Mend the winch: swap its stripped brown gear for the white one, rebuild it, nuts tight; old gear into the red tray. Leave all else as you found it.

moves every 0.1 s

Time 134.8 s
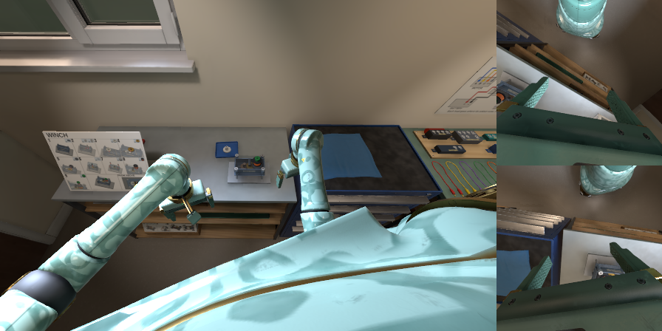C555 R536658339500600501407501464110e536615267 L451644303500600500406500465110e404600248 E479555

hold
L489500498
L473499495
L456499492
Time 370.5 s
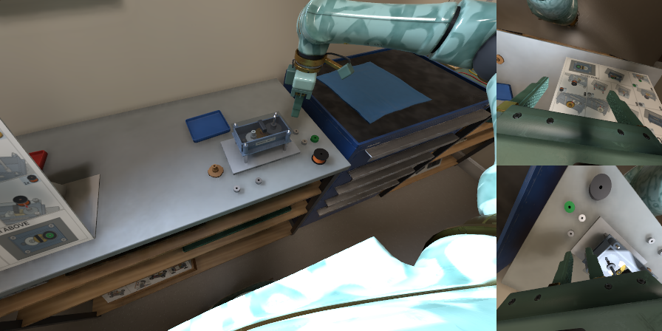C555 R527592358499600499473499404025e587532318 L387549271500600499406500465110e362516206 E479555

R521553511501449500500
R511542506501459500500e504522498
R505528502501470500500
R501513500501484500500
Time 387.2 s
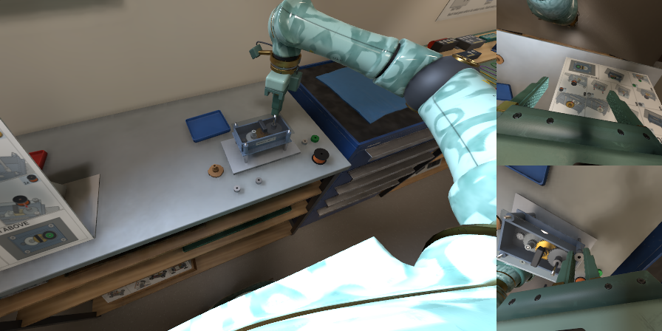C555 R514593360500600501553500585017e575549323 L387549270500600499406500465110e362515206 E479555

R500499499500560500500
R500499499500560500500
R500499499500560500500
R500499499500560500500
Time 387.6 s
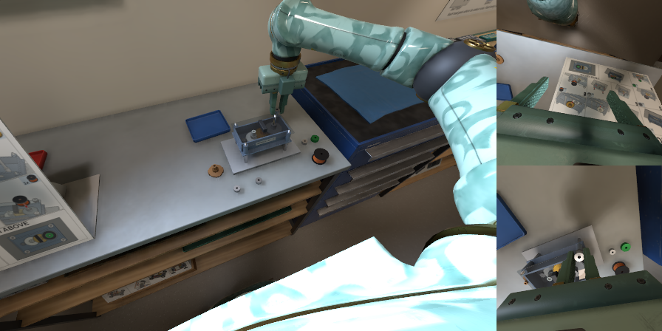C555 R514593359500600501599500512016e576544323 L387549270500600499406500465110e362515206 E479555

R500499499500560500500
R500499499500560501500
R500499499500560501500
R500499499500560501500
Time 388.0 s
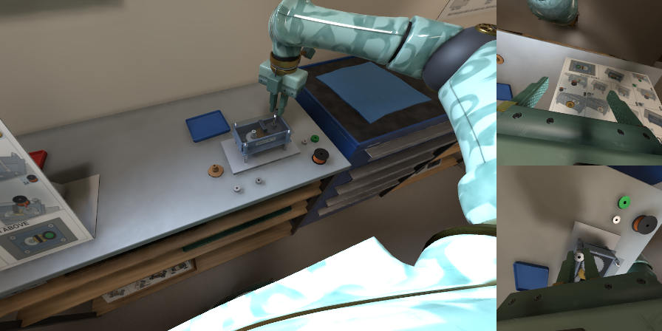C555 R514593359500600501572500430016e576539323 L387549270500600499406500465110e362515206 E479555

R500499499500560500500
R500500500500560500500
R500500500500561501500e498484500
R500500500500561501500
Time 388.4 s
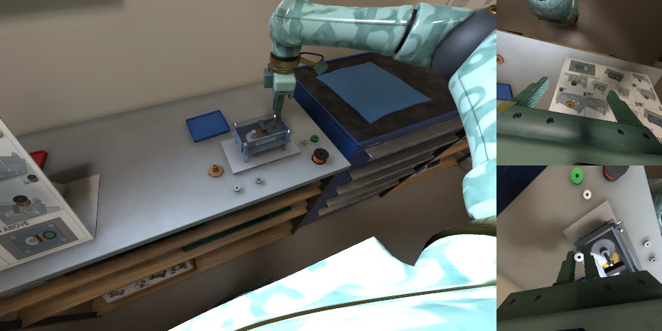C555 R514593360500600500490500400016e576534323 L387549271500600499406500465110e362515206 E479555

R500500500500560501500
R500500500500560500500
R500500500500560500500
R500500500500560501500
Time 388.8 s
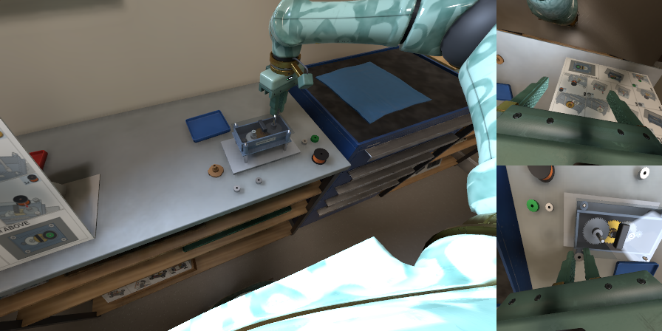C555 R514593359500600500417500445016e575529323 L387549271500600499406500465110e362515206 E479555

R500500500500560501500
R500500500500560501500
R500500500500560501500
R500500500500560501500e495483498
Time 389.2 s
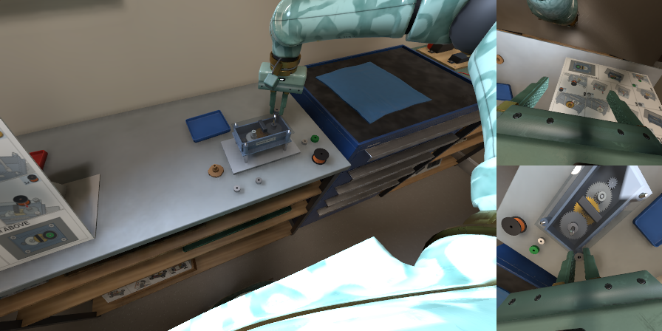C555 R513594359500600500405500530016e574524323 L387549271500600499406500465110e362515206 E479555

R500500500500560501500
R500500500500560500500
R500500500500556500500
R501500500500535500500
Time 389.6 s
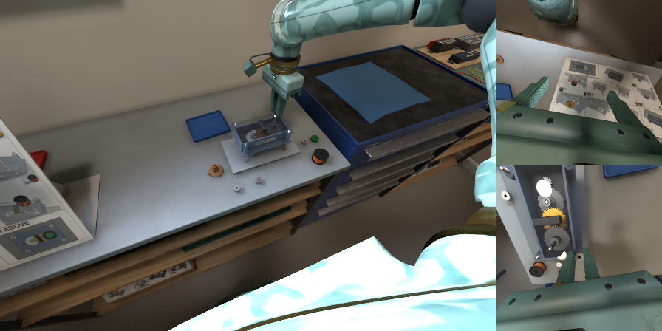C555 R513594359500600500458500591016e571517322 L387549271500600499406500465110e362516206 E479555

R501500500500513500500
hold
hold
R500500500500475500510
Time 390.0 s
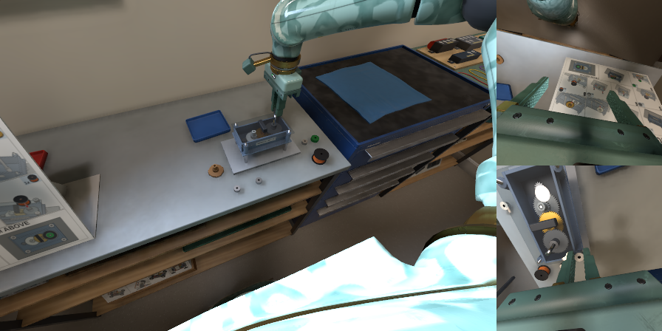C555 R513594359500600500459500591016e571516322 L387549271500600499406500465110e362516206 E479555

R500500500500450500508
R501500500500440500500
R501500500500439500500
R500499499500439500500
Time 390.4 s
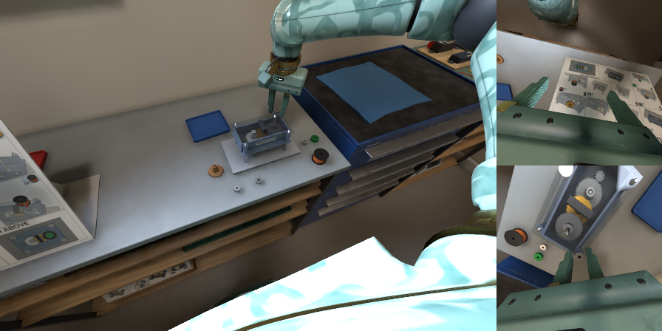C555 R514594359500600500403500526024e574522322 L387549271500600499406500465110e362515206 E479555

R500499499500440500500
R500500499500440500500
R500500500501440500500e502509501
R500500500501440500500
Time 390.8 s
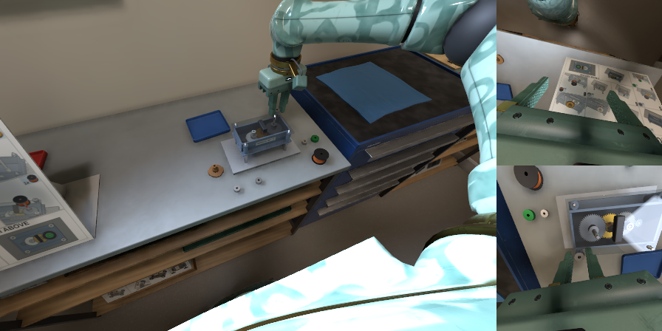C555 R513593359499600500419500441024e575528323 L387549270500600499406500465110e362515206 E479555

R500499499500440499500
R501500499500440499500
R500500500500440500500
R500500500500440500500
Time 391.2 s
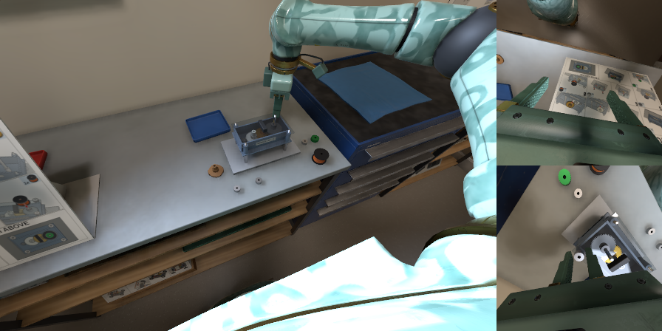C555 R513593359500600500495500400024e576533323 L387549271500600499406500465110e362515206 E479555

R501499500501440500500
R501499500501440500500
R500500499500440499500
R500500499500440499500
